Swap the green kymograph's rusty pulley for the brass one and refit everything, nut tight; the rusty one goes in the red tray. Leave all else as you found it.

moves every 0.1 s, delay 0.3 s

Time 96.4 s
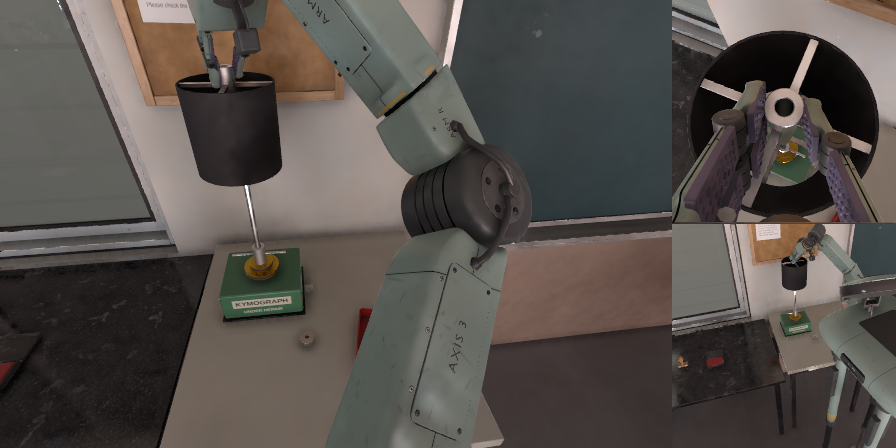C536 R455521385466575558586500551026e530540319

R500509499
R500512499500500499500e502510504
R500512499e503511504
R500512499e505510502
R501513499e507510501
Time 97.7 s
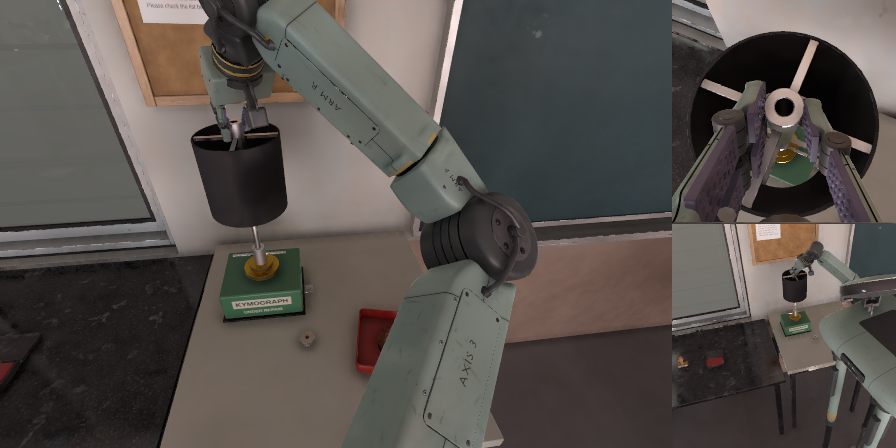C536 R455545385467575558586498550026e539556321

R500530499
R501521499
R500512498
R501505499
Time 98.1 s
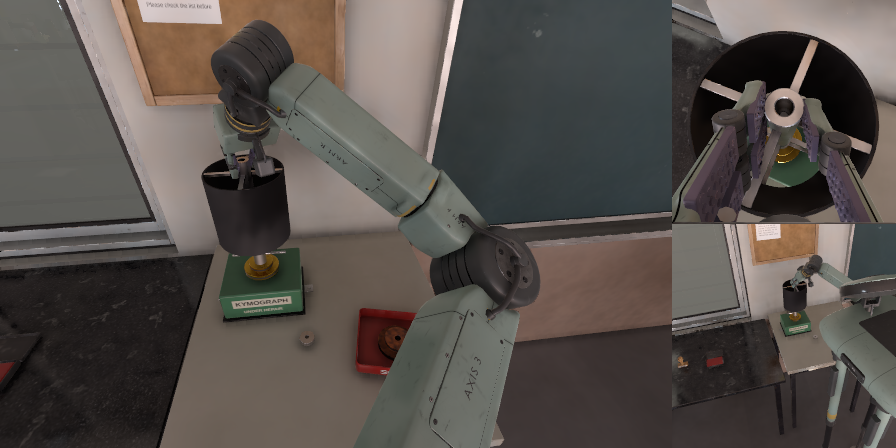C536 R455562385467575558586499550026e543568321

hold
R500501500500500500520
R500501500
hold
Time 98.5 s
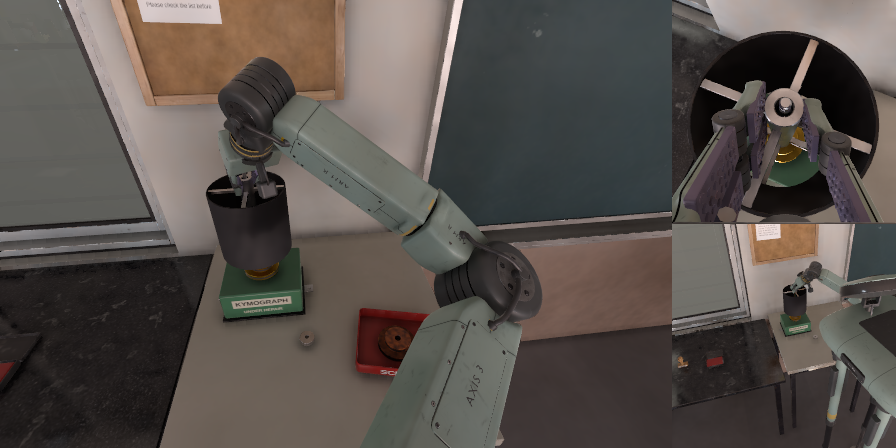C536 R455569385467575557586499551026e545572320

hold
hold
hold
hold
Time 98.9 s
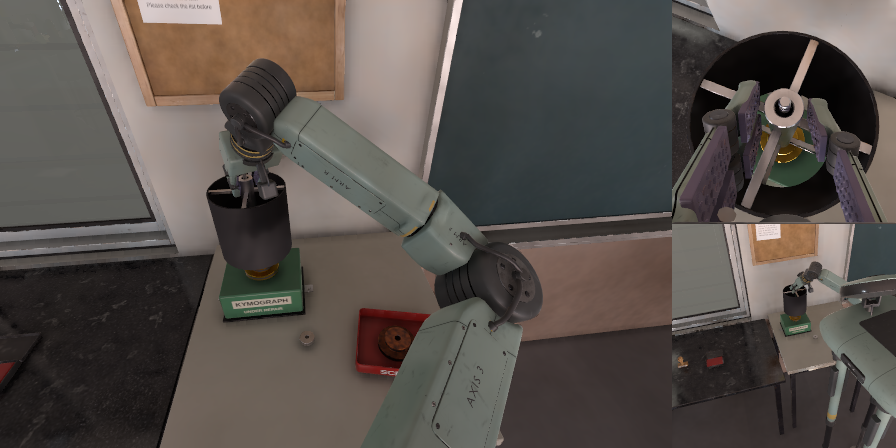C536 R455569385467575558586499551038e545572320

hold
hold
hold
R500501501
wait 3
R502492496
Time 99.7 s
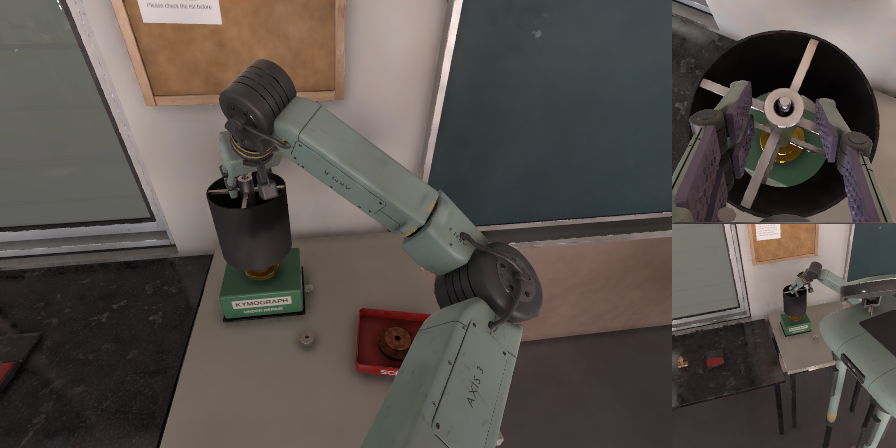C536 R455570385467575557586499551046e545572320

R505484492499501500500
R510480484498503500500
R516483477496505500500
R523492469493508499500
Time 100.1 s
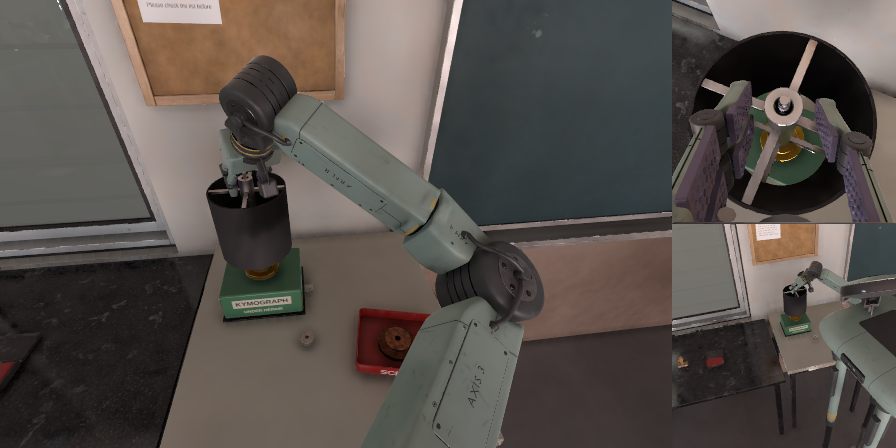C536 R455568384467575557586499550046e545572320

R528502462490511499500e521482479
R528512462489513499500e526478472
R526520466488513499500e525481471
R521529472487514500500e517493480
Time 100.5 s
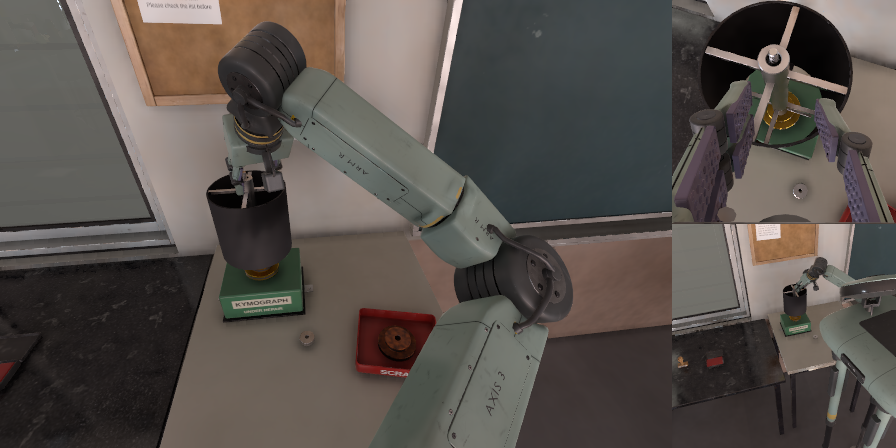C536 R464562373473580554591502542046e549566317

R516538479487514500500e512495484
R510546486487513499500e509493487
R507551491488513499500
R505553493488513499500
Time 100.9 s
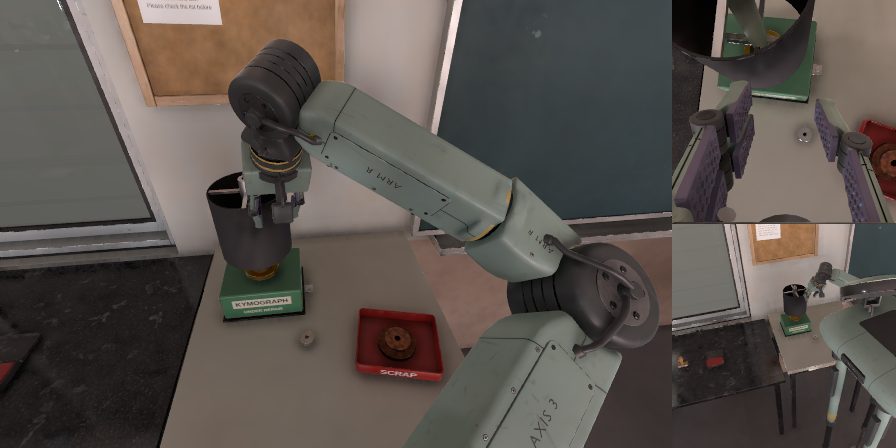C536 R474572359484588544597507522046e559559306

R506554494488513500500
R505552493488513500500
R505553493488514499500
R504553493489513499500
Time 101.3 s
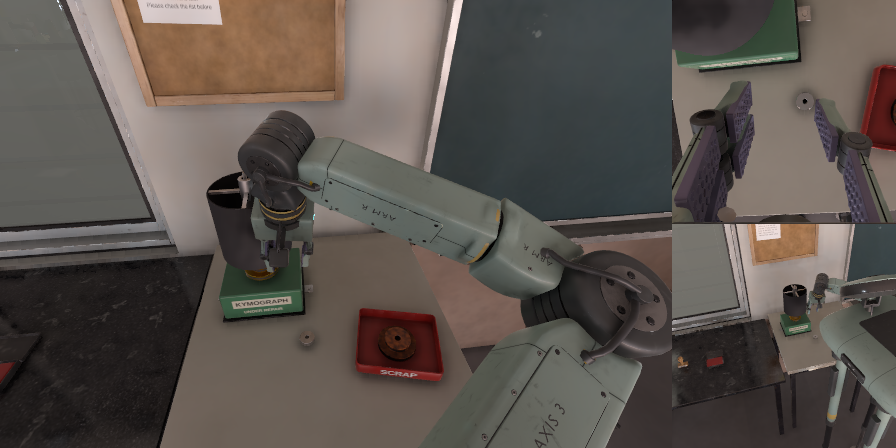C536 R477595355493595530600507501046e562561303

R504552494489513500500
R504548494490512500500
R504545494491511499500
R503534495493508499500
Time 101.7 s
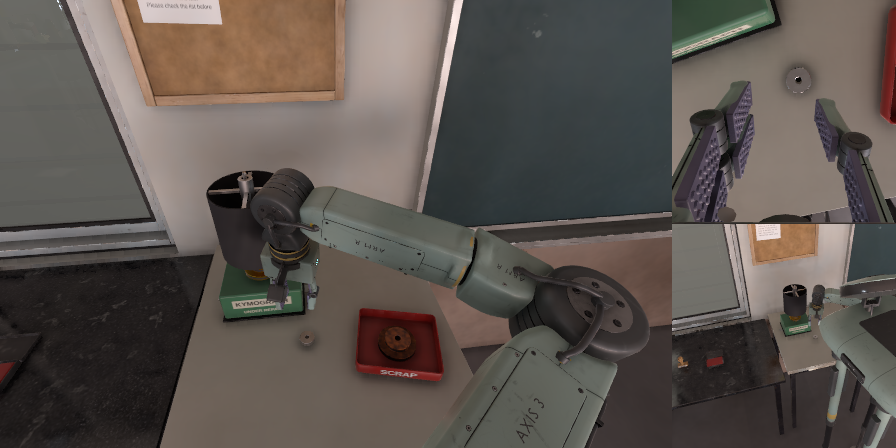C536 R479618352498599514598505480046e561569305

R501520497495505500500
R501510499
R500503500499501500500
hold
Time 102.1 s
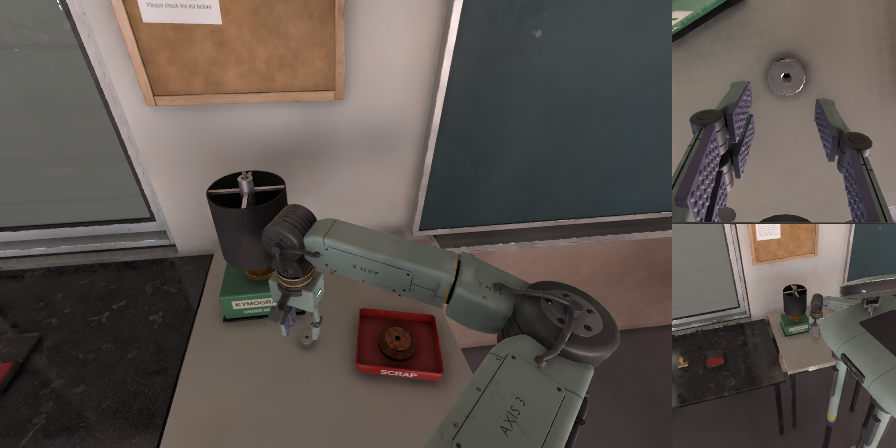C536 R481635350500600501594500465046e561577307

R500499500
R500500500
R501505502
R502511505
R503515506e501512499
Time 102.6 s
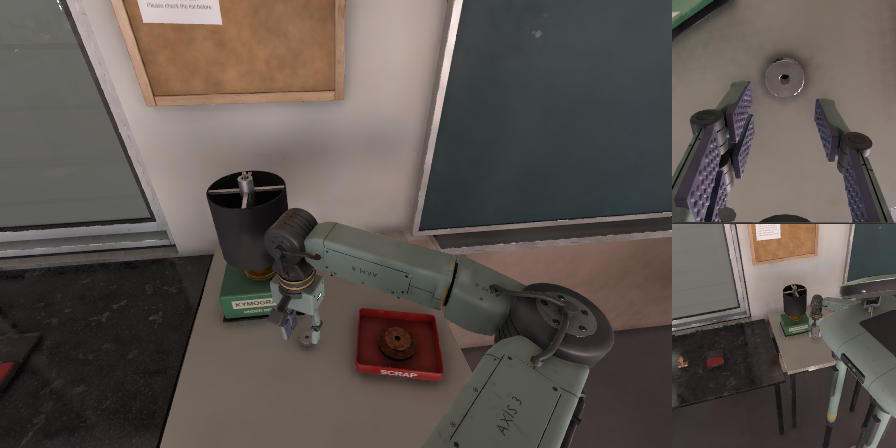C536 R481637350500600500593500463046e560578308

R503517506
R502516505501500500500
R501513503
R501506502
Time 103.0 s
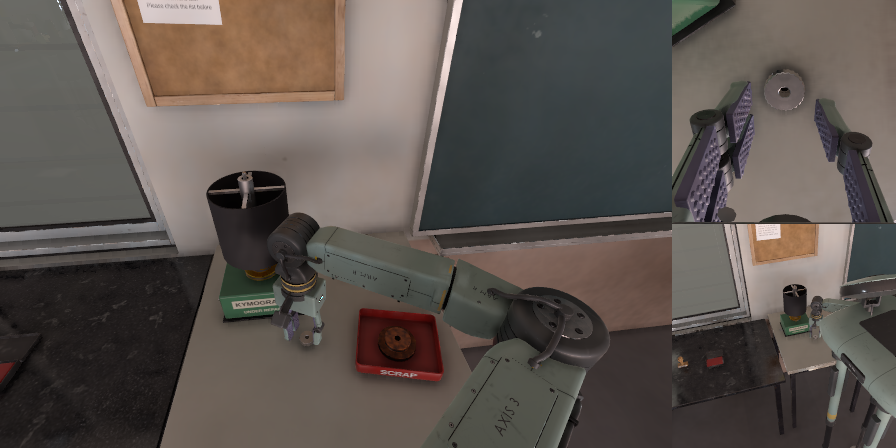C536 R481641352500600500593500463046e560581308

hold
hold
R500500500500500500472
hold
